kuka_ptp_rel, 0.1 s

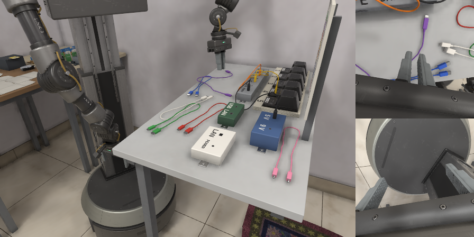R joints 21 -3 -123 38 -27 -16 8, 130 -71 506, -20 6 -98, -76 -64 11, 110. L joints 52 84 -92 134 -53 -35 -42, 277 443 915, 17 0 -99, 19 -98 3, 12. Torso joints 856. Base. Camera 1084 -253 1239, -76 43 -48, 51 86 -4

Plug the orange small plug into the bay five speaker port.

L: PTP_REL {A1 1.30, A2 0.94, A3 1.34, A4 0.31, A5 -2.56, A6 1.97, A7 6.42}
